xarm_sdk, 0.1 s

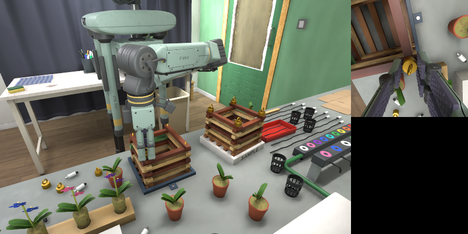R 667 -167 139, 0 0 -100, 97 -24 0, 22. Base. Camera 1097 -297 471, -79 41 -46, 47 88 -1
arm.set_servo_cartesian([667.4, -167.0, 138.9, 179.9, 0.2, 75.9])
arm.set_gripper_position(156)
base.move(0.0, 0.0, 0.0)

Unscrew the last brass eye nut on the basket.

arm.set_servo_cartesian([667.9, -166.1, 139.9, 180.4, 0.0, 94.9])
arm.set_gripper_position(229)
